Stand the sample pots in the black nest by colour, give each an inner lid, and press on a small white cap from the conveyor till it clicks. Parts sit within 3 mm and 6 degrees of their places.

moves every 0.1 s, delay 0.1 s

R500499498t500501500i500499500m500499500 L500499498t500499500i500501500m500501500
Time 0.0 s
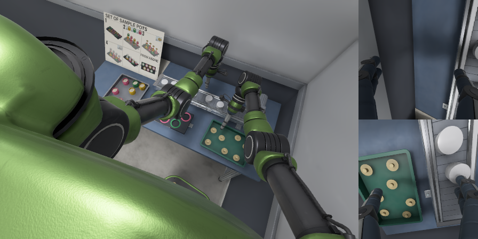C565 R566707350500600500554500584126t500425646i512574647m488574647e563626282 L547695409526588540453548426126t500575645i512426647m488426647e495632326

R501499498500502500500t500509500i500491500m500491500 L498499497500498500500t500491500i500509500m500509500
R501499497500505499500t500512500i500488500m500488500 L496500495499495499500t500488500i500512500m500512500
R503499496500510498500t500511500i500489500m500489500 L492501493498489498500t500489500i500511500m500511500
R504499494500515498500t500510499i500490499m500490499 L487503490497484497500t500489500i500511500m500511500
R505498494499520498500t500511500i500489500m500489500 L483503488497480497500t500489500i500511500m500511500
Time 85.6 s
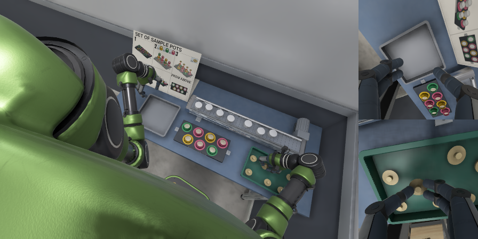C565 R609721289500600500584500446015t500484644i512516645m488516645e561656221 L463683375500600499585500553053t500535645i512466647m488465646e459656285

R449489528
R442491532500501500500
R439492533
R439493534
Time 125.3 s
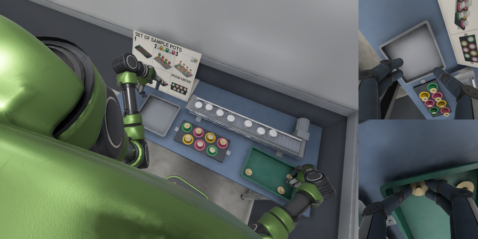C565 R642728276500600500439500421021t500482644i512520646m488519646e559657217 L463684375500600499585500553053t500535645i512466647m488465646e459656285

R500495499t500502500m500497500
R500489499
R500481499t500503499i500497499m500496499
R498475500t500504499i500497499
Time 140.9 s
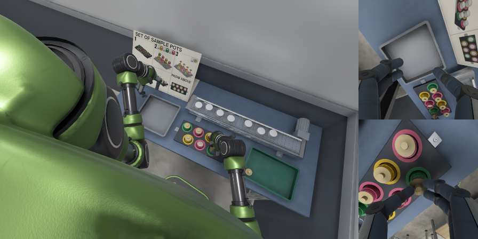C565 R544718310501600500538500408015t500485644i512517646m488516646e554657207 L463684375500600499585500553053t500535645i512466647m488465646e459656285

R500508499
R500506498
hold
hold
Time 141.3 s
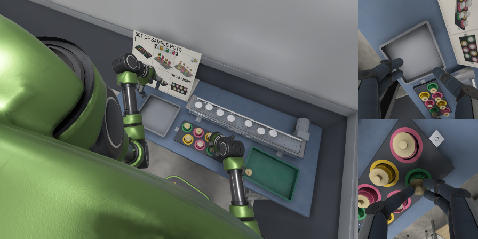C565 R544720310501600500538500408015t500485644i512517646m488516646e554657208 L463684375500600499585500553053t500535645i512466647m488465646e459656285

hold
Rm500494498
R500499499t500502499i500499499m500499499
R500498499t500490501i500509500m500509500
R501496499t500482502i500515501m500516501
R501490499t500481502i500517501m500517501
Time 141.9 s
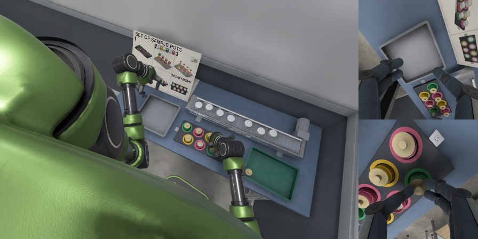C565 R544720310501600500538500408021t500481644i512520646m488519645e554657207 L463684375500600499585500553053t500535645i512466647m488465646e459656285

R502485498t500488501i500511501m500511501
R512484491500496500500i500505500
R526489482500492500500t500499500
R541495473500487500500
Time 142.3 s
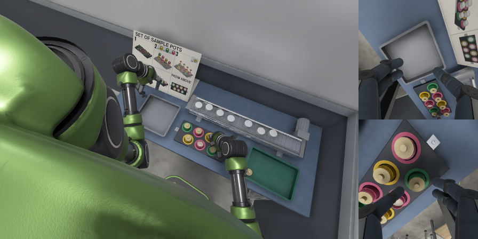C565 R547716309501600500540500408050t500466645i512533647m488533647e554656207 L463684375500600499585500553053t500535645i512466647m488465646e459656285

R552501466500484500500
R558504463500482500500
R559506462500482500500
R559507463500482500500
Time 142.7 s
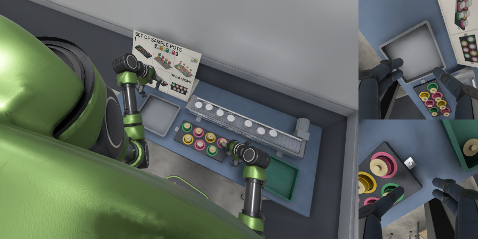C565 R564716298500600500556500417050t500466645i512533647m488533647e550656201 L463684375500600499585500553053t500535645i512466647m488465646e459656285

R559508463499482500500
R557508464499482500500
R552508466499484500500
R541506473499487499500
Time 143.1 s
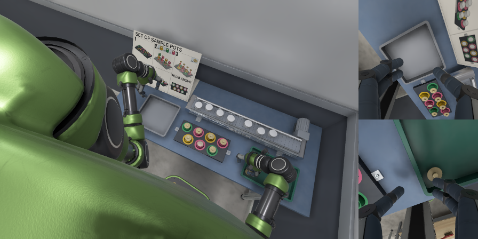C565 R584719286499600501572501431050t500466645i512533647m488533647e546656203 L463684375500600499585500553053t500535645i512466647m488465646e459656285

R529504481499491499500
R516503489
hold
hold
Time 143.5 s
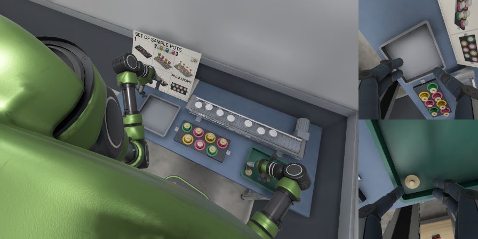C565 R593720280500600500579501439050t500466645i512533647m488533647e547656207 L463684375500600499585500553053t500535645i512466647m488465646e459656285

hold
hold
R506501494
R511503489
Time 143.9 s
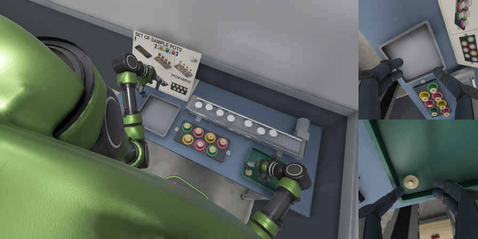C565 R594721280500600500579500439050t500466645i512533647m488533647e547656208 L463684375500600499585500553053t500535645i512466647m488465646e459656285

R511508490
R506513494
R502513498
R500510498
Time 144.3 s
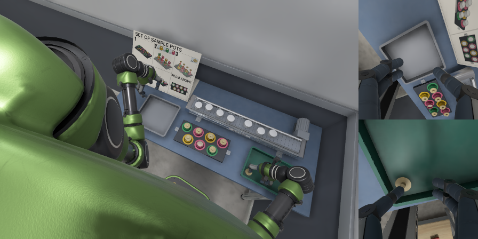C565 R597724277500600500579500439050t500466645i512533647m488533647e548656209 L463684375500600499585500553053t500535645i512466647m488465646e459656285

R503505497
R505502495
R508501494
R509501494
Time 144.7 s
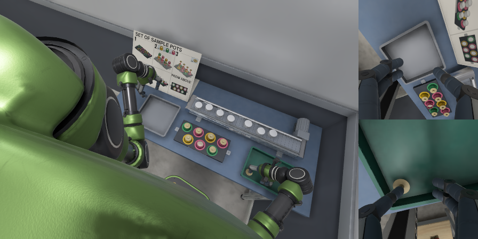C565 R598725277500600500579500439051t500465645i512533647m488533647e548656209 L463684375500600499585500553053t500535645i512466647m488465646e459656285

R510501494
R510501494
R509501494
R507500494
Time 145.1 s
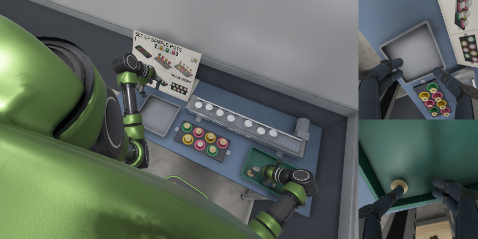C565 R601725275500600500579501439051t500465645i512533647m488533647e549657210 L463684375500600499585500553053t500535645i512466647m488465646e459656285

R505496496t500501500
R501491498
R489488507
R478488514
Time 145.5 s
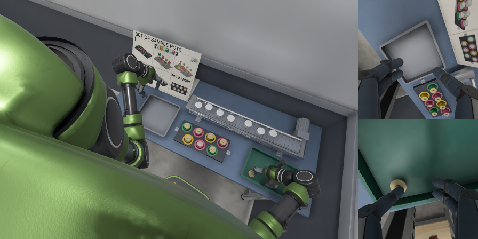C565 R602724274500600500579500439050t500466645i512533647m488533647e549657211 L463684375500600499585500553053t500535645i512466647m488465646e459656285

R476492516
R483496512
R491499506
hold
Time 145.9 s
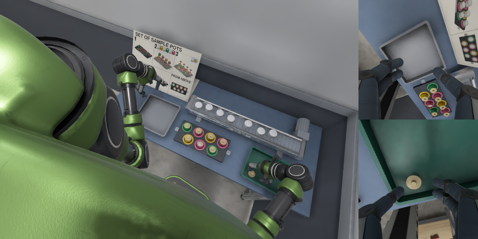C565 R596721279500600499579499439050t500466645i512533647m488533647e548656209 L463684375500600499585500553053t500535645i512466647m488465646e459656285

hold
hold
hold
R498500500501504500500
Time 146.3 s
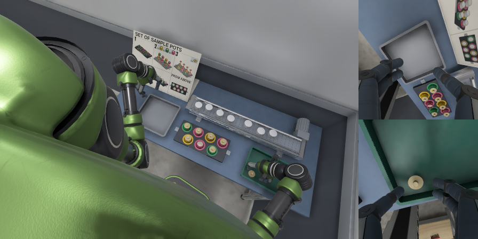C565 R595721280500600500579500439050t500466645i512533647m488533647e548656208 L463684375500600499585500553053t500535645i512466647m488465646e459656285

R497501501501509500500
R496501501500513500500
R496501500500514500500
R497501500500510500500
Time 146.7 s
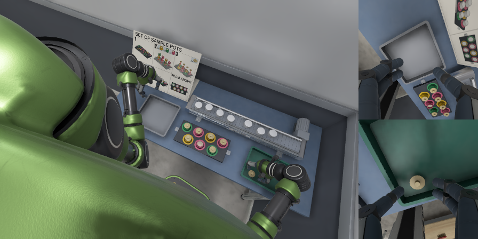C565 R594722280500600500572500431050t500466645i512533647m488533647e547656207 L463684375500600499585500553053t500535645i512466647m488465646e459656285

hold
hold
hold
R500509498t500504500i500496500m500496500
R500518498t500505500i500495500m500495500
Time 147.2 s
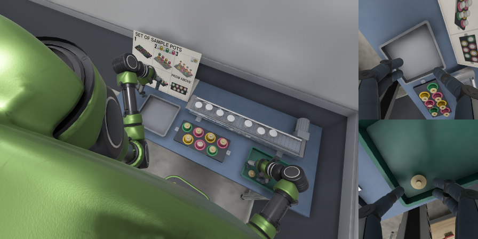C565 R594722280500600500568500426050t500466645i512533647m488533647e546656206 L463684375500600499585500553053t500535645i512466647m488465646e459656285

R500520498t500505500m500495500
R500516498t500505500i500495500m500495500
Rt500505500i500495500m500495500
R500504499t500505500i500495500m500495500
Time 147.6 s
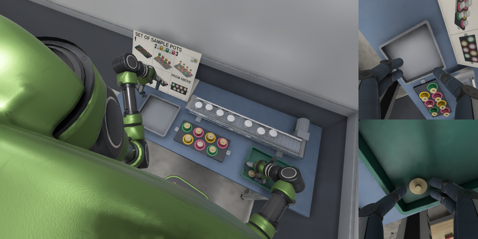C565 R594728280500600500568500426040t500471645i512528647m488528647e546656207 L463684375500600499585500553053t500535645i512466647m488465646e459656285

Rt500505500i500495500m500495500
Rt500505500i500495500m500495500
R500499499t500505500i500495500m500495500
Rt500499500i500495500m500498500
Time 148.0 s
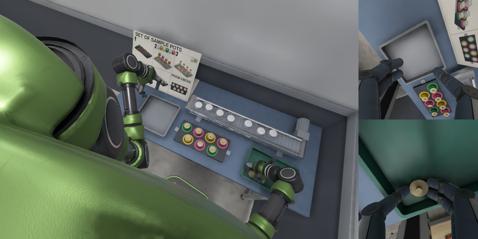C565 R594729280500600500568500426029t500477645i512523647m488523647e546656207 L463684375500600499585500553053t500535645i512466647m488465646e459656285

R500499499t500504499i500497499m500496499
R500499499t500510496i500494497m500493497
Rt500516494i500491496m500490496
R500499499t500511497i500494498m500493498
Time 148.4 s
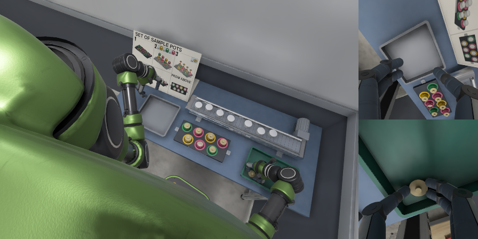C565 R594729280500600500568500426025t500478645i512521646m488520647e546656207 L463684375500600499585500553053t500535645i512466647m488465646e459656285

Rt500502500i500498500m500497500
R500500499t500501500i500499500m500498500
Rt500502499i500498500
R500499499t500503499i500497500m500497500
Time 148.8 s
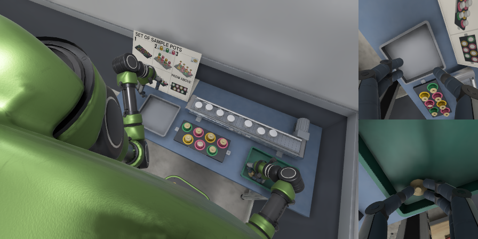C565 R594728280500600500568500426015t500485643i512517645m488516645e546656207 L463684375500600499585500553053t500535645i512466647m488465646e459656285

R500495499
R499489499t500505498i500496499m500496499
R499481499
R498475499t500507498i500495498m500494498
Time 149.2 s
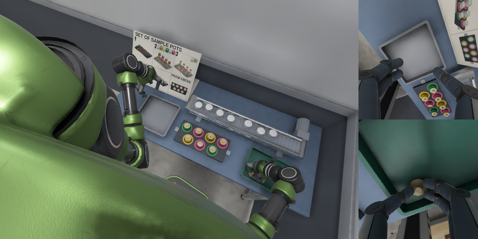C565 R594727280500600500568500426015t500484643i512516645m488516646e546656206 L463684375500600499585500553053t500535645i512466647m488465646e459656285

R490475504
R479479511500498500500t500508497i500494498
R464484520500497500500
R452487528500496500500
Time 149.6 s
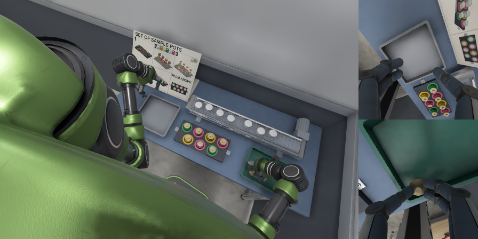C565 R591719281500600500568500427015t500485644i512516645m488516646e545656205 L463684375500600499585500553053t500535645i512466647m488465646e459656285

R443489532500496500500
R439491534501495500500
R438492534501495501500
R438493535501495501500
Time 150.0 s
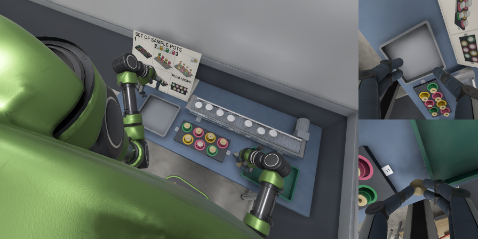C565 R573715292501600499571499430015t500485643i512516646m488516646e548656202 L463684375500600499585500553053t500535645i512466647m488465646e459656285

R439494535501496501500
R439496535501496501500
R439497535501496501500
R440499534501495501500
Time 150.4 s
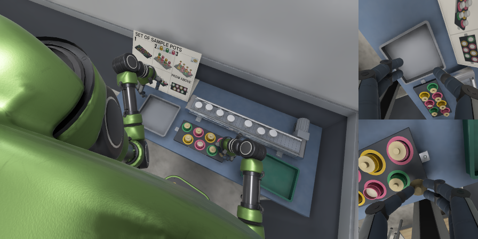C565 R552713304501600500575499434015t500485643i512516646m488516646e553656207 L463684375500600499585500553053t500535645i512466647m488465646e459656285

R446501530501496501500
R454504525500496501500
R468507518
R481508511
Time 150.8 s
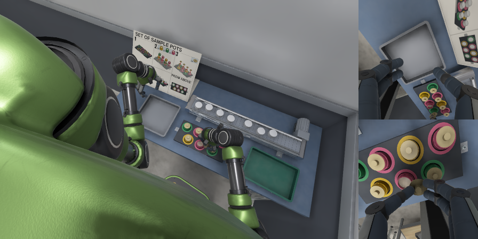C565 R534713314501600500578499438015t500485643i512516646m488516646e553657217 L463684375500600499585500553053t500535645i512466647m488465646e459656285

R492506504
R497503500
hold
hold
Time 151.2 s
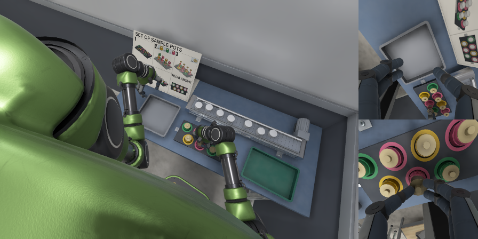C565 R529716317500600499579499439015t500485643i512516646m488516646e553656221 L463684375500600499585500553053t500535645i512466647m488465646e459656284

hold
R500504500501500500500
R500508501
R500510500
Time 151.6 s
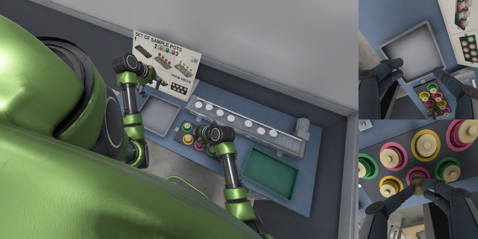C565 R528716318500600500579500439015t500485643i512516646m488516646e553656221 L463684375500600499585500553053t500535645i512466647m488465646e459656285

R501509499
R501507499501500500500
R501506499
R500504499
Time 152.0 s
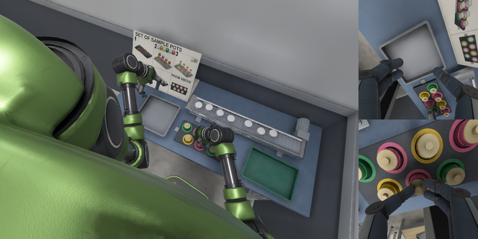C565 R529720318500600501579500439015t500485643i512516646m488516646e553656221 L463684375500600499585500553053t500535645i512466647m488465646e459656285

hold
hold
hold
hold
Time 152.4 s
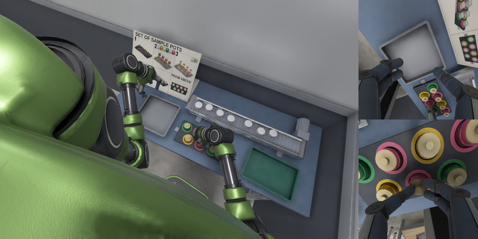C565 R529721318500600501579500439015t500485643i512516646m488516646e553656221 L463684375500600499585500553053t500535645i512466647m488465646e459656285

R500498499t500501499i500500499m500500499
Rt500488502i500511501m500511501
R500496498t500480502i500518501m500518501
R500491498t500478502i500518501m500518501
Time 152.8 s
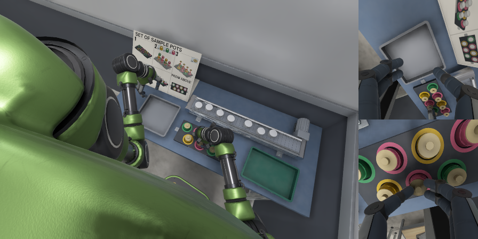C565 R528720318500600501579500439023t500480644i512521646m488520646e553656221 L463684375500600499585500553053t500535645i512466647m488465646e459656285

R503484499t500487500
R514481504t500495500
R529482509t500499500
R545485516
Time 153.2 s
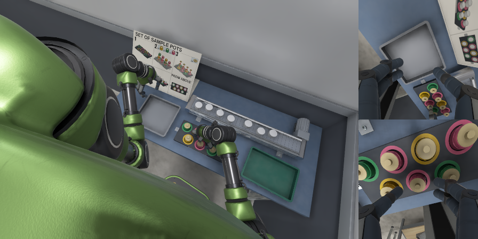C565 R531715319500600501579500439054t500464645i512535646m488535646e553656221 L463684375500600499585500553053t500535645i512466647m488465646e459656285

R556486520
R563488523
R565489523
R566491523
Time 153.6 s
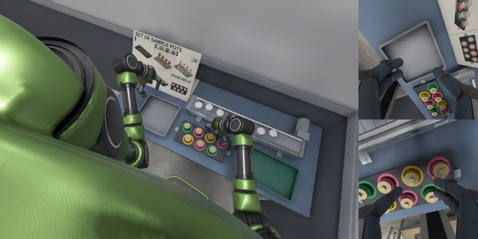C565 R549711326500600501579501439055t500463645i512536646m488535646e555656227 L463684375500600499585500553053t500535645i512466647m488465646e459656285

R566491523
R566491523
R566492523
R563492522
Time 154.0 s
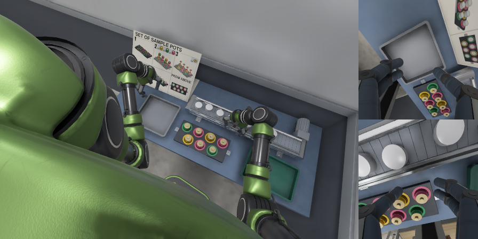C565 R572708335500600501579501439055t500463645i512536646m488535646e560653239 L463684375500600499585500553053t500535645i512466647m488465646e459656284

R558493520
R546494516
R532496510500500500500
R517497505
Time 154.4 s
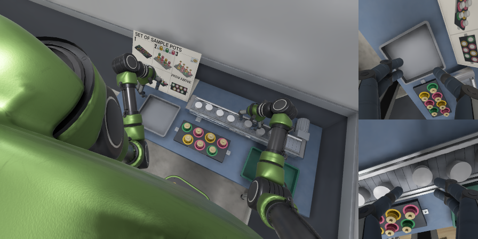C565 R590706342500600501579501439055t500463645i512536646m488535646e569648250 L463684374500600499585500553053t500535645i512466647m488465646e459656284

R507498501
hold
hold
hold
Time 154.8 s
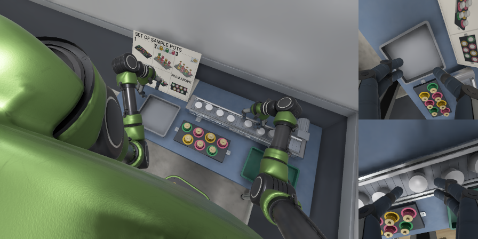C565 R593706343500600501579501439055t500463645i512536646m488535646e572646253 L463684374500600499585500553053t500535645i512466647m488465646e459656284

R500509499t500504500i500496500m500496500
R499518499t500505500i500495500m500495500
R499521499499500500500
R499516499t500505500i500495500m500495500
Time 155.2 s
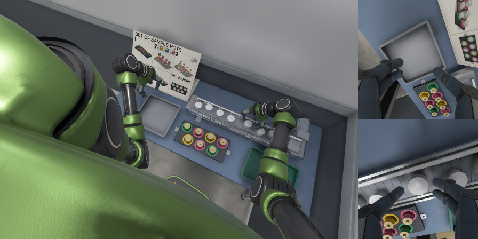C565 R593710343500600501579501439048t500467645i512532646m488532647e572646253 L463684374500600499585500553053t500535645i512466647m488465646e459656284

R500509499t500505500i500495500m500495500
Rt500505500i500495500m500495500
R500500499t500505500i500495500m500495500
Rt500505500i500495500m500495500
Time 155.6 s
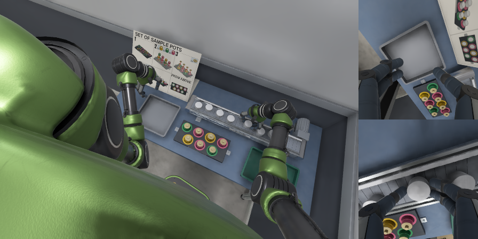C565 R593713343500600500579500439038t500472645i512527646m488527646e572646254 L463684374500600499585500553053t500535645i512466647m488465646e459656284

Rt500502500i500496500m500499500
Rt500501500i500499500
R500495499t500512496i500492497m500491497
R500491499t500523491i500483495m500482494
R500484499t500531486i500477491m500475491
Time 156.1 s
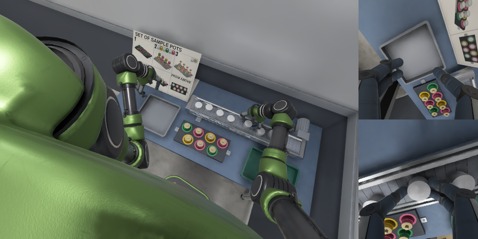C565 R593713343500600500579500439034t500474645i512525646m488526647e572646254 L463684374500600499585500553053t500535645i512466647m488465646e459656284

R497481498t500529487
R484481495i500477492
R468485492t500527488
R451490488
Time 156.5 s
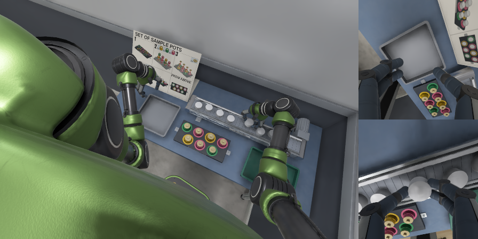C565 R592707343500600500579500439031t500477644i512524646m488525646e571646253 L463684374500600499585500553053t500535645i512466647m488465646e459656284

R440495486
R433499485
R431501484
R431502484
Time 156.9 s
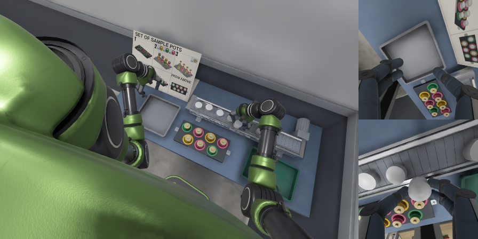C565 R573705339500600500579500439031t500477644i512524646m488525646e563651245 L463684374500600499585500553053t500535645i512466647m488465646e459656284

R431503484
R431504485
R432505485
R432506484
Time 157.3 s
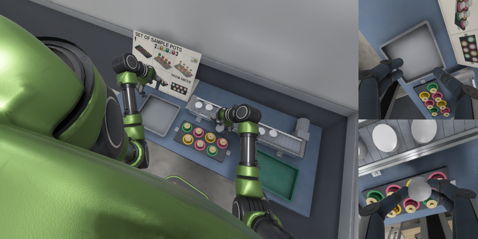C565 R550706334500600500579500439031t500477644i512524646m488525646e556654237 L463684375500600499585500553053t500535645i512466647m488465646e459656284

R432507484
R433509484
R437511486
R451513488
